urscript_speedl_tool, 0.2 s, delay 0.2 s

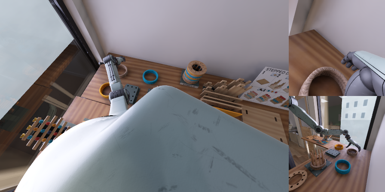R -252 788 688, 1 100 1, 19 -1 98, 115, tips 20 -36 133, 27 147 134, 5 148 134, -16 148 130. Base. Head -57 64. Camera 1672, 0 90 44, 100 0 0

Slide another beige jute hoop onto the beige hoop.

speedl(in_tool([0.003, 0.007, 0.063, 0.00, 0.00, 0.00]), a=5)
rq_move(0)
set_thumb([0.000, 0.000, 0.000])
set_index([0.000, 0.000, 0.000])
set_middle([0.000, 0.000, 0.000])
set_ring([0.000, 0.000, 0.000])
set_base([0.000, 0.000, 0.00])
set_head([0.00, 0.00])
